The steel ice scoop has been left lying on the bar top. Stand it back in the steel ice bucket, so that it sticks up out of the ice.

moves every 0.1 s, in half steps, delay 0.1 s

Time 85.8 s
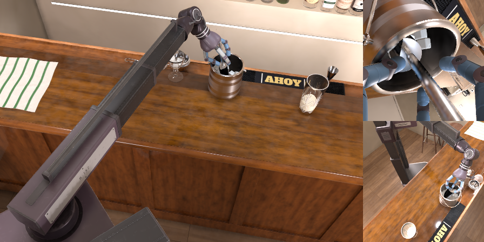C553 R555783543561579489579439499052t500465646i529517646m471516646e505735528

Rt500489501
Rt500488501
Rt500487501
R496498501498500498500t500486501
R496492501499500494500t500484501
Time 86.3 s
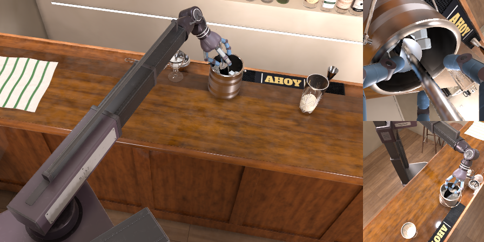C553 R555783543560579489579439499058t500464645i533519646m467519646e506735528

R494486501498498488500t500484502
R489478502497498483500t500484502
R482472501495500479500
R473466504496500477500
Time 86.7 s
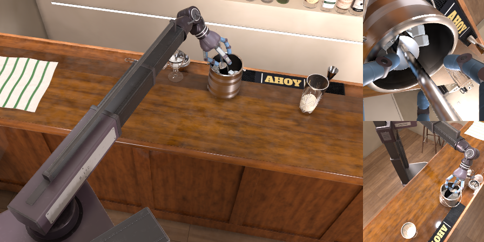C553 R555782543564576488576435500063t500456647i533519646m467519646e503735528

R461462504496500475500
R446460506496500475500t500497500
R430458507494500475500t500501500
R420460509496500477500t500510499
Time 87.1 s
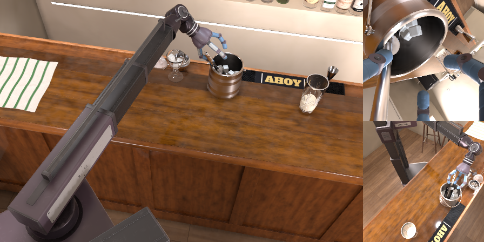C553 R548775544575565486566425502069t500447647i533519646m467519646e492735529

R409462510495500479500t500512499
R407466510497500481500t500511499
R410472508496500485500t500507500
R420478508498500488500
